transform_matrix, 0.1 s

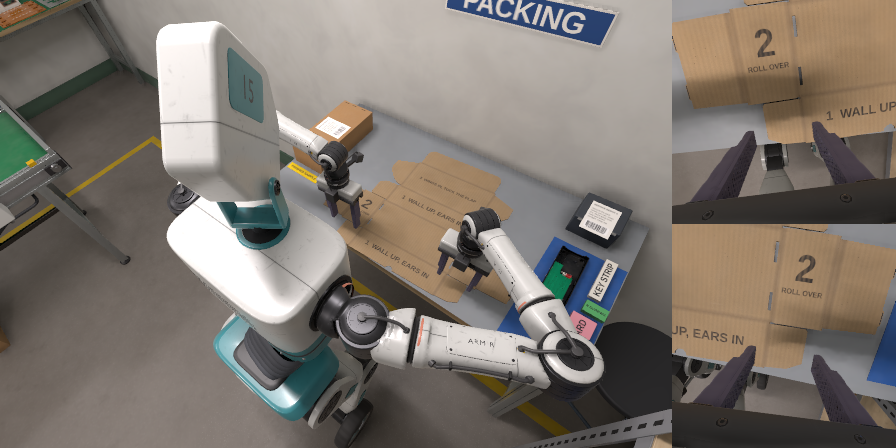R 381 -290 72, 0 4 -100, 2 -100 -4, 75. L 372 80 71, 0 -5 -100, 3 -100 5, 75. Base. Camera -110 -385 976, 40 43 -81, 62 -78 -10
right matrix: 1.000 0.024 -0.001 0.381 0.024 -0.999 0.044 -0.290 0.000 -0.044 -0.999 0.072; gripper: 0.075
left matrix: 1.000 0.025 0.000 0.372 0.025 -0.998 -0.051 0.080 -0.001 0.051 -0.999 0.071; gripper: 0.075
base: 0.000 0.000 0.000

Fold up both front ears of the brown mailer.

right matrix: 1.000 0.025 0.000 0.382 0.025 -0.999 0.045 -0.292 0.001 -0.045 -0.999 0.033
left matrix: 1.000 0.026 0.000 0.373 0.026 -0.998 -0.052 0.079 -0.001 0.052 -0.999 0.031
